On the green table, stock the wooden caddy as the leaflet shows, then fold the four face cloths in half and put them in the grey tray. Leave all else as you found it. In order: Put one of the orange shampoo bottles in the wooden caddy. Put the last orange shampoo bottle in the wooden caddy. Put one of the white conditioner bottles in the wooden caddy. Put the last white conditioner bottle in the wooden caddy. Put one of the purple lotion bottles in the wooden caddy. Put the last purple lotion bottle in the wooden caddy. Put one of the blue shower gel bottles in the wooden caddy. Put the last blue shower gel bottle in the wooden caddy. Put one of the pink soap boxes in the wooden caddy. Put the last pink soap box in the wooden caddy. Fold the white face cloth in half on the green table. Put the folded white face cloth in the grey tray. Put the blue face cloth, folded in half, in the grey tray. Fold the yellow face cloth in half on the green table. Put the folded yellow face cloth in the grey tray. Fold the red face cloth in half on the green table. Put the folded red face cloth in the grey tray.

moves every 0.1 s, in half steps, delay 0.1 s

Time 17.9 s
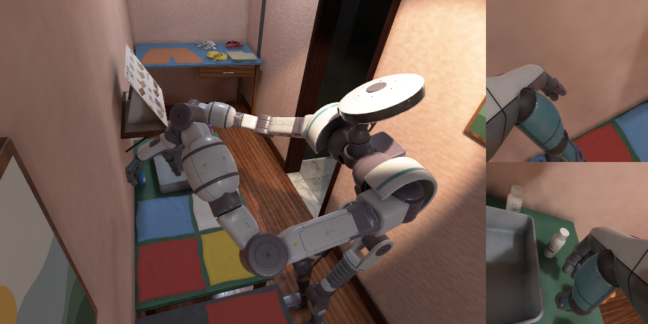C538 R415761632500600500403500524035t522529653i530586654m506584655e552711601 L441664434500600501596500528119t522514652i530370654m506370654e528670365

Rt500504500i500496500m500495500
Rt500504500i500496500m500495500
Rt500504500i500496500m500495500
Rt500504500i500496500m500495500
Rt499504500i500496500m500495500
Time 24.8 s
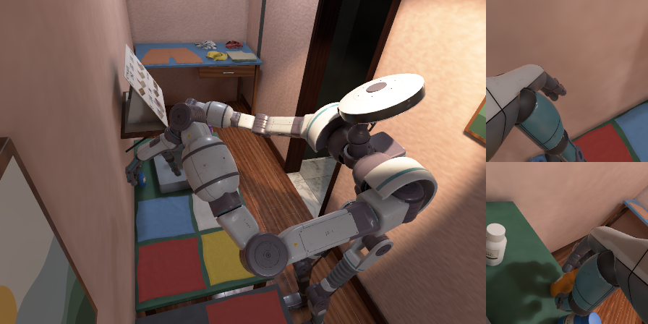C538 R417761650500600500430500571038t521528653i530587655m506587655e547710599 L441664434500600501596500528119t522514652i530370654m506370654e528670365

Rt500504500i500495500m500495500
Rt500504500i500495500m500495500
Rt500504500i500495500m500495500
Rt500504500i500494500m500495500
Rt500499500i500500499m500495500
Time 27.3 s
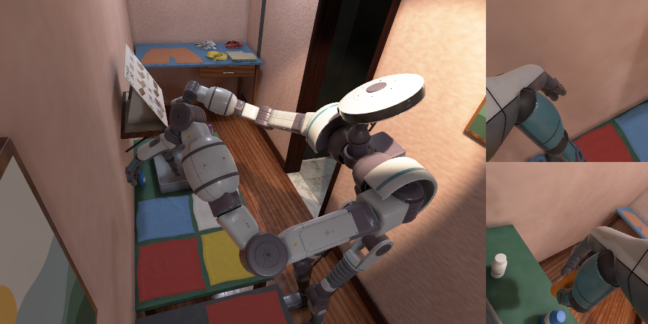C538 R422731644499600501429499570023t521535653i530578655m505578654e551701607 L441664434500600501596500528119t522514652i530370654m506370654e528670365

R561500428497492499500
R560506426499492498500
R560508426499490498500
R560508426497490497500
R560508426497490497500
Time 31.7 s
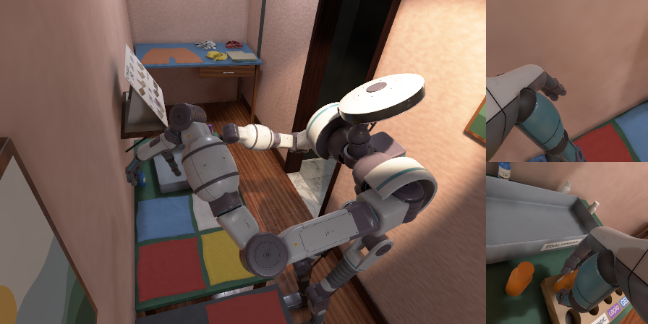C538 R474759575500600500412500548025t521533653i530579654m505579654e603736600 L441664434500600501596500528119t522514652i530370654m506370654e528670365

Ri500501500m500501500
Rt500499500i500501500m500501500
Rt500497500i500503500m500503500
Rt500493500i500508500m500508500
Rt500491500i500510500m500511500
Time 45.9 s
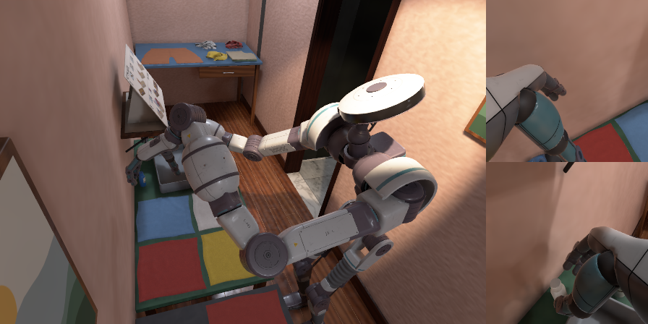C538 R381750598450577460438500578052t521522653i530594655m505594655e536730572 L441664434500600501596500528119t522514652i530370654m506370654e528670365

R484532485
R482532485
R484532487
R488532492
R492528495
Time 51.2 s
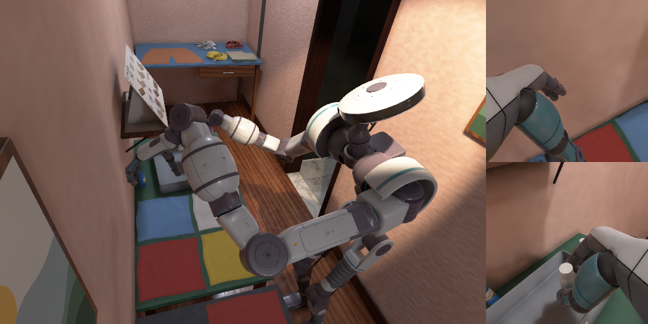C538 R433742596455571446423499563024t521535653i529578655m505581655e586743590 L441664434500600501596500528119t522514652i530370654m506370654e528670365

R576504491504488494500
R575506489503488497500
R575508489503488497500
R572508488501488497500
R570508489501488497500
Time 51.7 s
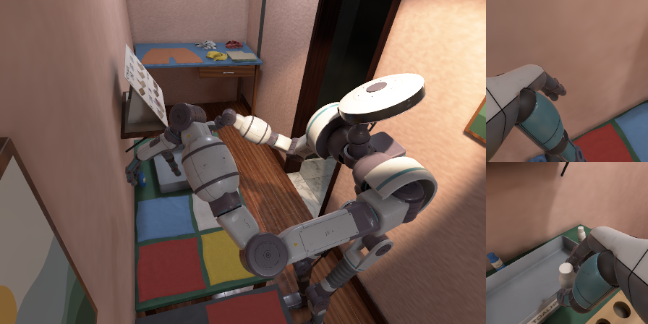C538 R453744593463575446416499555024t521535653i529578655m505581655e603744593 L441664434500600501596500528119t522514652i530370654m506370654e528670365

R562512490501490497500
R552518491501492497500
R538522492
R525524493
R513520495t499512497i500492497m501493497
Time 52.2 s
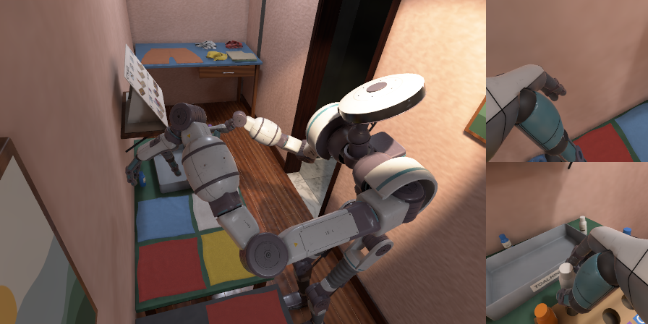C538 R469747591468577444413499549024t521535653i529578655m505581655e617745591 L441664434500600501596500528119t522514652i530370654m506370654e528670365

R508512497
R504506499
hold
hold
R498500501499500498500
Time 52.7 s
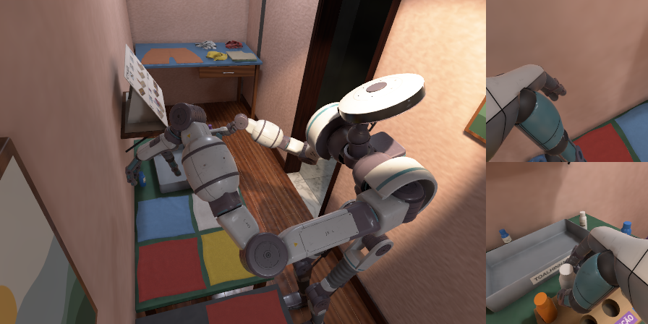C538 R471750590468577444412499548024t521534653i530577654m506580655e619746590 L441664434500600501596500528119t522514652i530370654m506370654e528670365

R497502499501500497500
R497506499503500497500
R499508498503500497500
R499510496503500497500
R497512497505500496500t501513497i500493498
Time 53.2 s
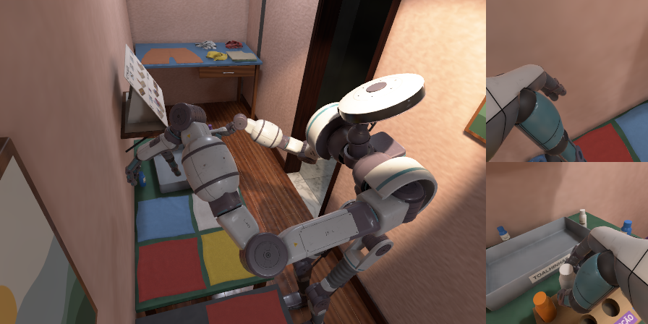C538 R471752590471579446412501548024t521534653i530577654m506580655e618745591 L441664434500600501596500528119t522514652i530370654m506370654e528670365

R497514499503500497500
R500516500
R500518500
R500520500
R500518500
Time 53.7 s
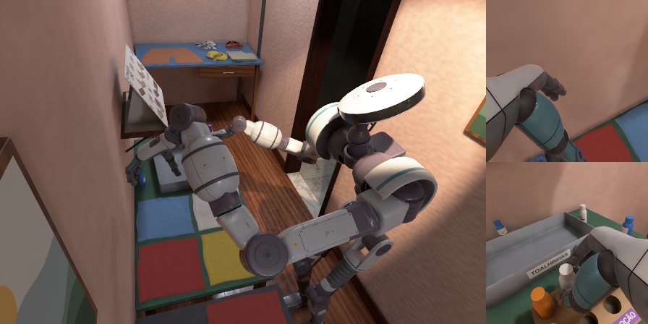C538 R470756589472580447412501548024t521534653i530577654m506580654e618745590 L441664434500600501596500528119t522514652i530370654m506370654e528670365

R500518500
R500516500
R500514500
R500508500
R500506500
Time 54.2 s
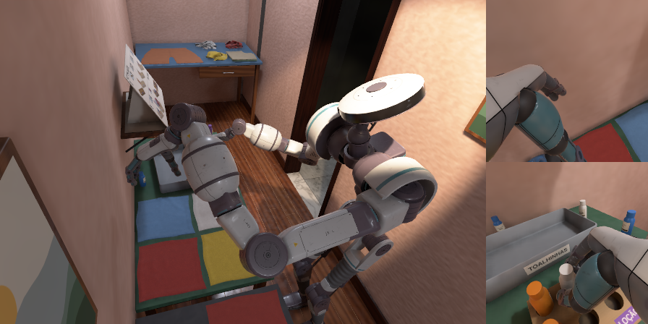C538 R470761589472580446412501548024t521534653i530577654m506580654e619747589 L441664434500600501596500528119t522514652i530370654m506370654e528670365

hold
hold
Rt500510498i500495499m500495498
Rt500503500i500498500m500498500
Rt500499500i500501500m500501500
hold
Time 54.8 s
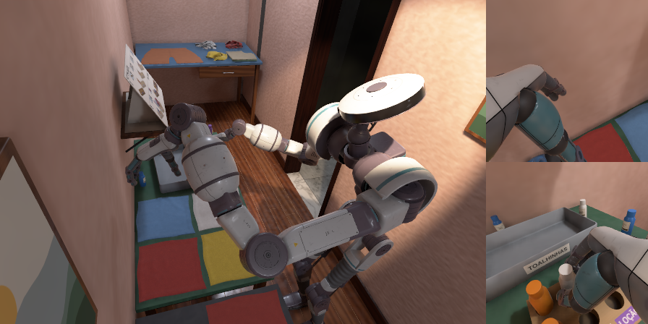C538 R470761589472580447412501548025t521533653i530577654m506580654e619747589 L441664434500600501596500528119t522514652i530370654m506370654e528670365

Ri500501500m500501500
Rt500500499i500501500m500502500
Rt500498500i500503500m500504500
Rt500493500i500509500m500509500
Rt500491500i500511500m500513500
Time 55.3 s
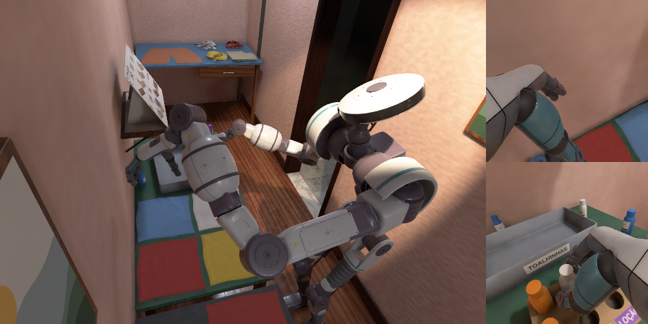C538 R470761589472580447412501548031t521530653i530580654m506583654e619747589 L441664434500600501596500528119t522514652i530370654m506370654e528670365

Rt501494500i500509500m500512500
Rt501499500m500509500
hold
Rm500502501
hold
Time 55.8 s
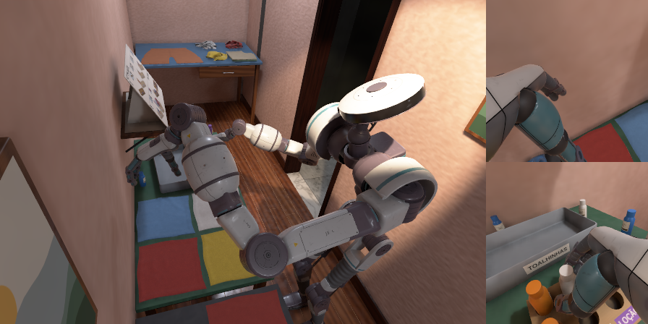C538 R470761589472580447413501548049t522524653i530591654m506596654e619747589 L441664434500600501596500528119t522514652i530370654m506370654e528670365

Rm499499501
Rm499498501
hold
R500500500t500498500i500502500
R502494499
R503480501m500498500
R502456506
R503436507
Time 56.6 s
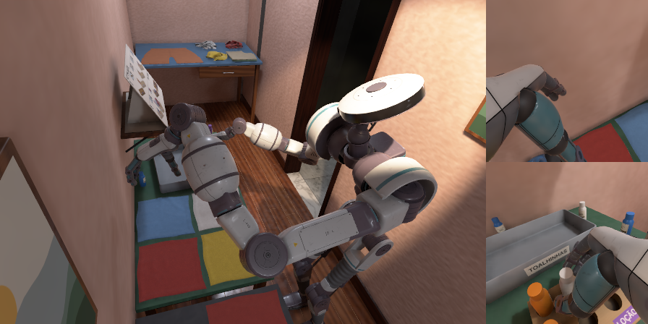C538 R471756590472580447413501548050t522523653i530593654m505594655e619745590 L441664434500600501596500528119t522514652i530370654m506370654e528670365

R499422513502498499500
R490418519506496498500
R462442531513490495500
R435472543523484494500
R422488548527482492500
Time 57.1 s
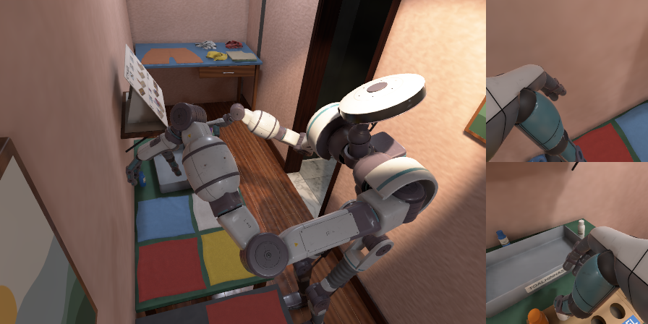C538 R466740596476584451410500544050t522523653i530593654m505594655e612737599 L441664434500600501596500528119t522514652i530370654m506370654e528670365

R420494549527482492500
R420496549528482494500
R421496546528482494500
R421498546528482494500
R419498547528482496500
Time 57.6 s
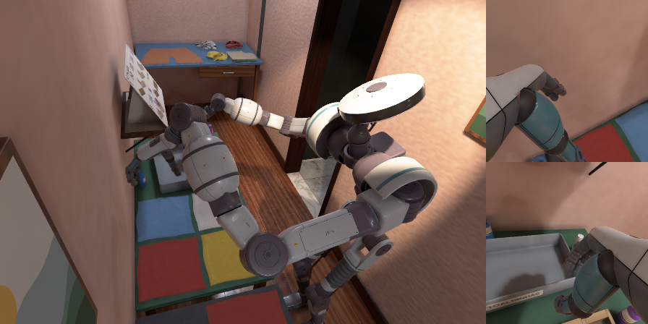C538 R445739609490595471404498527050t522523653i530593654m505594655e589717613 L441664434500600501596500528119t522514652i530370654m506370654e528670365

R421500546528482496500
R424500543528484496500e421420512
R434502535522488496500e430436502
R444502527516490498500e438468489
R447506519513492500500
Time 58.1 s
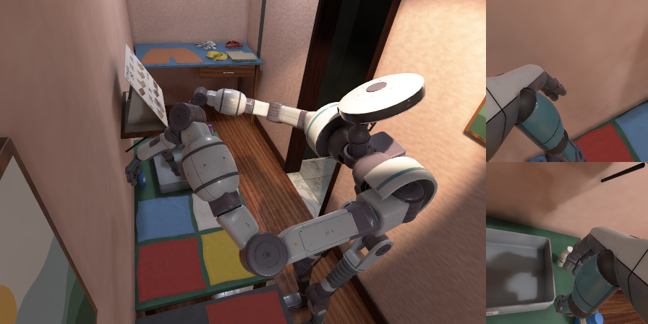C538 R426739622499600492401500512050t522523653i530593654m505594655e567697616 L440664434500600501596500528119t522514652i530370654m506370654e528670365

R445508514511494500500
R441512507509496501500e434526454
R437516502507496502500e424540439
R430520496504498500500e417534433 Le500506504
R424524490
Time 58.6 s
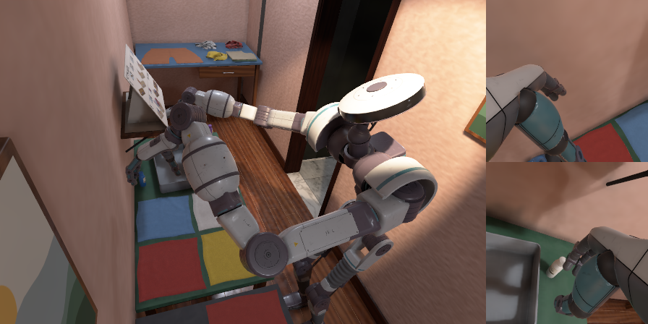C538 R411741626500600499400500507050t522523653i530593654m505594655e549700606 L441664434500600501596500528119t522514652i530370654m506370654e528670365

R424528485504500500500
R434532488
R452540490
R474548493
R490550495
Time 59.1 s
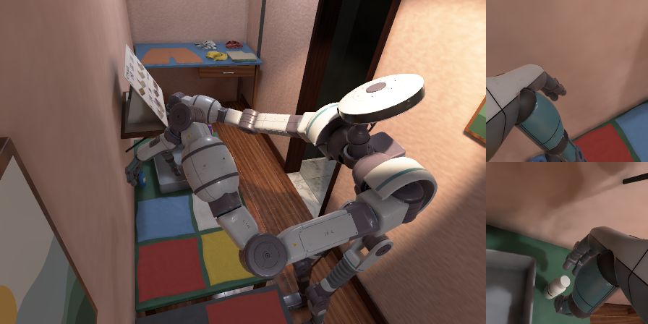C538 R394751624500600500400500507050t522523653i530593654m505594655e527699588 L440664434500600501596500528119t522514652i530370654m506370654e528671365

R494546496
R494538496
R497530497
R499522496
R499514498
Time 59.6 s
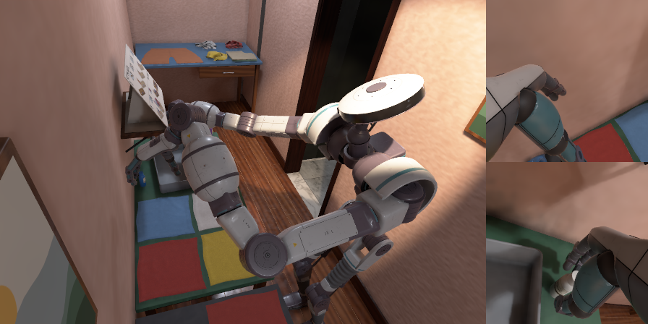C538 R394760623500600500400500507050t522523653i530593654m505594655e526701585 L440664434500600501596500528119t522514652i530370654m506370654e528671365

R498506501
hold
hold
Rt500501500i500499500m500497499
Rt500504500i500496500m500494499
hold
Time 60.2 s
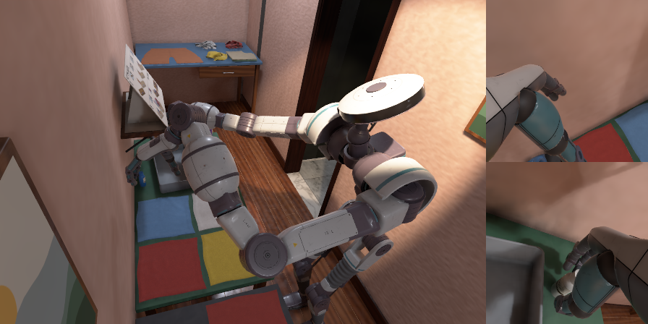C538 R393761623500600500400500507047t522524653i530592654m505590654e525702584 L441664434500600501596500528119t522514652i530370654m506370654e528671365

Rt500504500i500496500m500495500
Rt500503500i500496500m500496500
Rt500503500i500496500m500496500
Rt500503500i500496500m500496500
Rt499503500i500496500m500496500
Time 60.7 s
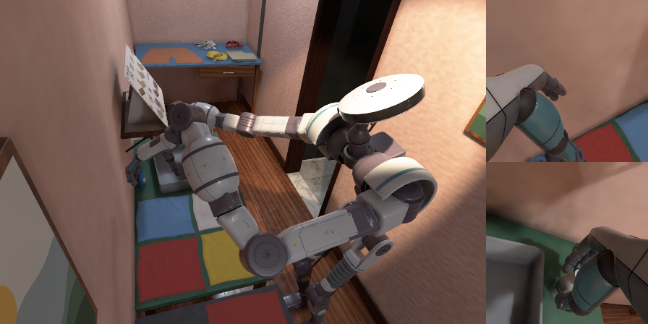C538 R393761623500600500400500507036t522529653i530586654m505584654e525702584 L441664434500600501596500528119t522514652i530370654m506370654e528671365

Rt499504500i500496500m500496500
Rt500504500i500496500m500496500
Rt500504500i500496500m500496500
Rt500500501i500496500m500501500
Rt500499500i500496500m500501500
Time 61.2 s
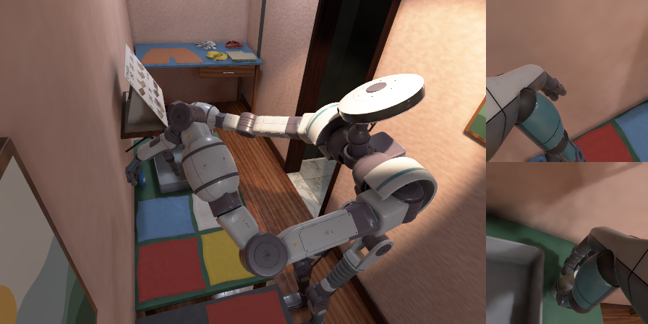C538 R393761623500600500400500507026t521533653i530580654m505579655e525702584 L441664434500600501596500528119t522514652i530370654m506370654e528671365

Rt500504499i500499500m500498500
Rt501510498i500497499m500496499
hold
Rt501509498i500496499
Rm501496499
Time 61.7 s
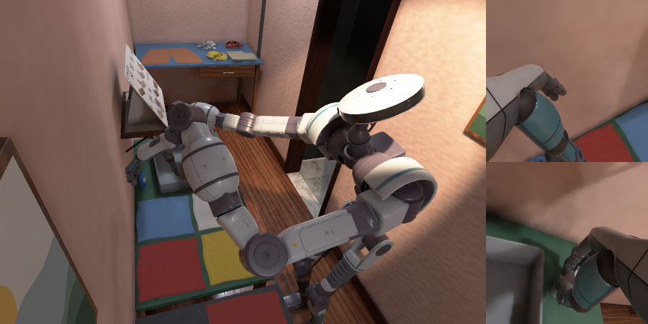C538 R393761623500600500400500507024t522534653i530579654m505579655e525702584 L441664434500600501596500528119t522514652i530370654m506370654e528671365

Rt500510498i499494498m501495498
Rt500509498
hold
hold
R502490499
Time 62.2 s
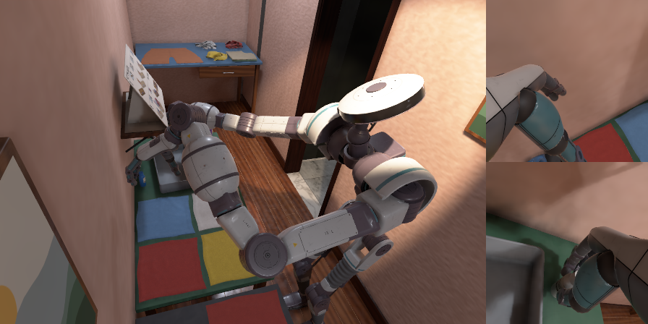C538 R393761623500600500400500507023t522534653i530578654m506579654e525702584 L441664434500600501596500528119t522514652i530370654m506370654e528671365

R504478500
R508460504
R517444505
R536436512
R556440518t500510498
